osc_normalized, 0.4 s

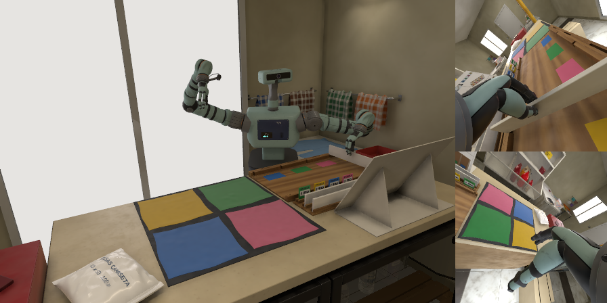R 441 -332 348, 0 0 -100, 100 0 0, 81, tips 13 -10 103, 18 89 104, 3 90 105. L 351 392 69, 10 -7 -99, -77 62 -13, 3, tips 5 -31 104, 18 -44 105, 4 -49 107. Base. Camera 1919 14 589, -94 -15 -31, -15 99 -5

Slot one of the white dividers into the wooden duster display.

[0.000, 0.000, 0.000, 0.000, 0.000, 0.000, -1.00, 0.000, 0.000, 0.000, 0.000, 0.000, 0.000, 0.000, 0.000, 0.000, 0.004, -0.001, -0.017, 0.000, 0.000, 0.000, 1.00, 0.000, 0.000, 0.000, 0.000, 0.000, 0.000, 0.000, 0.000, 0.000, 0.000, 0.000, 0.000]
